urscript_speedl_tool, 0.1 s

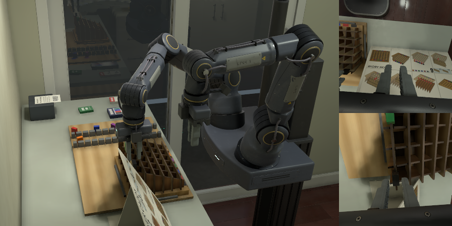R -89 807 1207, 0 100 0, 96 0 29, 22. L 90 642 1051, 0 100 0, 28 0 -96, 14. Base. Camera 987, 2 47 88, 100 -4 0

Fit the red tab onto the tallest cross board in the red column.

speedl(in_tool([0.129, -0.042, -0.012, -0.01, 0.00, -0.17]), a=5) # right
rq_move(205) # right
speedl(in_tool([0.000, 0.000, 0.000, 0.00, 0.00, 0.00]), a=5) # left
rq_move(223) # left
set_base([0.000, 0.000, 0.00])
